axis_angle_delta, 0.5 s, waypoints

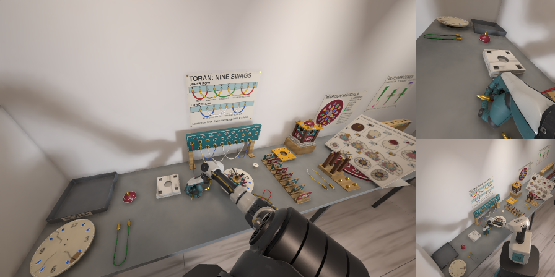R 433 -322 -4, -19 36 -91, 88 48 0, 2, tips 18 33 106, 19 56 107, 6 44 73, -10 40 65, -21 39 59. Base. Head -45 35. Camera 56 -67 717, 58 -58 -58, -71 -71 0

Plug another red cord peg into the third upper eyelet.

position: 0.6 -0.9 4.1; rotation: 0.21 0.49 -0.85 3.7; gripper: 0.0; thumb: 0.0 0.5 -0.2; index: 0.1 -0.5 -0.1; middle: 0.0 0.0 -0.6; ring: 0.0 0.0 -0.6; little: 0.0 0.1 -0.5
base: 0.0 0.0 0.0
